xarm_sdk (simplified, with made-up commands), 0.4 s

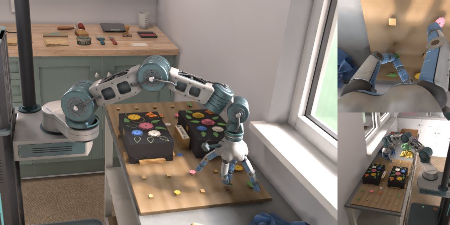R 600 -343 57, 0 0 -100, 68 73 0, 0, tips 0 -8 157, 106 0 151, 0 11 158, -106 0 152. Base. Camera 45 -1431 837, 26 87 -42, 96 -26 7
arm.set_servo_cartesian([600.0, -342.6, 56.9, -180.0, 0.0, 137.0])
arm.set_gripper_position(0)
arm.move_thumb(0.0, -8.1, 157.2)
arm.move_index(106.4, 0.0, 150.6)
arm.move_middle(0.0, 10.7, 157.8)
arm.move_ring(-106.2, 0.0, 151.7)
base.move(0.0, 0.0, 0.0)

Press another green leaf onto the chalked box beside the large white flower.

arm.set_servo_cartesian([567.6, -296.7, 121.2, -179.9, 0.0, 136.4])
arm.move_thumb(0.0, -1.6, 153.8)
arm.move_index(97.8, 0.0, 155.7)
arm.move_middle(0.0, -0.3, 151.8)
arm.move_ring(-100.3, 0.0, 154.7)
